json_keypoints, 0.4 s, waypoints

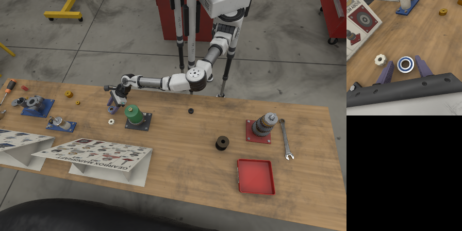R 344 -753 824, 16 -75 -64, -98 -20 -1, 57. Base. Camera 943 -468 1715, -43 5 -90, 32 94 -10
{"arm": {"points": [324.6, -663.0, 900.4, 381.6, -745.8, 824.3, 305.9, -761.0, 823.3]}, "base": [0.0, 0.0, 0.000]}

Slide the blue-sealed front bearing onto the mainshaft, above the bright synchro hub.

{"arm": {"points": [324.5, -663.0, 892.2, 361.8, -749.8, 816.0, 325.3, -757.1, 815.5]}}
